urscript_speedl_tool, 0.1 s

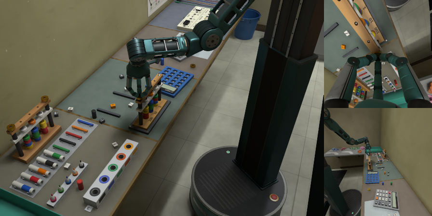R -88 815 1092, 1 100 -1, 8 -1 -100, 10, tips 0 -13 153, 12 7 153, -11 7 152. Base. Camera 1008, 0 63 77, 100 0 0

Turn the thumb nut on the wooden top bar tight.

speedl(in_tool([0.000, -0.004, -0.001, -0.06, 0.01, -2.02]), a=5)
rq_move(239)
set_thumb([0.000, 0.000, 0.000])
set_index([0.000, 0.000, 0.000])
set_middle([0.000, 0.000, 0.000])
set_base([0.000, 0.000, 0.00])
